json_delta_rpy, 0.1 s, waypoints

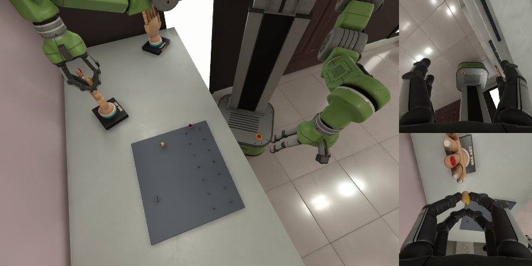R 556 -558 229, 12 11 -99, -71 70 0, 9, tips 18 -12 146, 18 12 146, -18 6 146, -18 -4 146. L 561 105 102, 0 0 -100, 0 -100 0, 126, tips 18 74 147, 18 -74 147, -18 -74 147, -18 74 147. Base. Camera 861 -134 638, -47 -13 -87, -24 97 -1

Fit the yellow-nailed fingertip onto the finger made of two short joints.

{"right": {"position": {"x": -2.9, "y": -20.7, "z": 11.5}, "rotation": {"roll": 0.7, "pitch": 0.0, "yaw": -5.0}, "grip": 0.00, "thumb": {"thumb_x": 0.0, "thumb_y": 12.6, "thumb_z": -6.0}, "index": {"index_x": 0.0, "index_y": -19.6, "index_z": -8.9}, "middle": {"middle_x": 0.0, "middle_y": -17.2, "middle_z": -9.6}, "ring": {"ring_x": 0.0, "ring_y": 19.2, "ring_z": -10.8}}, "left": {"position": {"x": 0.5, "y": 0.1, "z": -0.3}, "rotation": {"roll": -0.1, "pitch": 0.0, "yaw": 0.0}}, "base": {"forward": 0.1, "left": 0.1, "turn_left": 0.0}}
